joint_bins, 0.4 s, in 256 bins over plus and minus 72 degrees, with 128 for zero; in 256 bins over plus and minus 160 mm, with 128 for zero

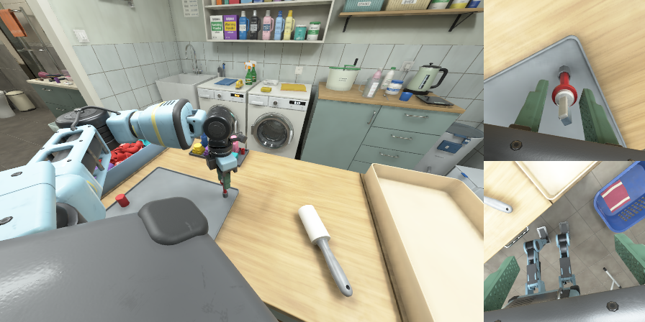R joints 144 42 -72 109 -58 114 -103, 388 -191 343, 0 0 -100, 0 -100 0, 110. L joints 115 80 -86 123 90 -91 30, 395 388 82, 0 0 -100, -23 -97 0, 37. Torso joints 394. Base. Head 47 38. Camera 177 63 470, 53 58 -62, 73 -68 0

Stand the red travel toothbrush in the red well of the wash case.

128 128 128 128 128 128 128 255 128 128 128 128 128 128 128 2 128 128 128 128 128 128
